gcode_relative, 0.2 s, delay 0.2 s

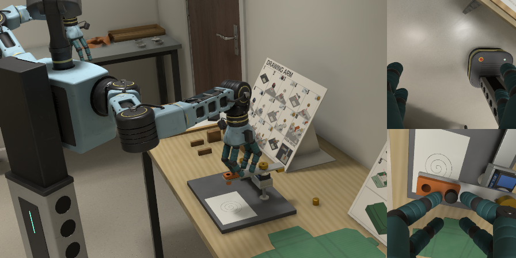R 204 -543 143, -2 -8 -100, 96 -28 0, 20, tips 19 -18 131, 19 18 131, -19 18 131, -19 -18 131. L 406 427 290, 0 0 -100, 0 -100 0, 112, tips 19 66 131, 19 -66 131, -19 -66 131, -19 66 131. Base. Camera -816 -1293 830, 68 61 -40, 64 -76 -8

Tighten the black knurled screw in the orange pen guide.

T1 G91 G1 X6.1 Y3.0 Z-1.2 A0.3 B0.1 C22.9 S19.9
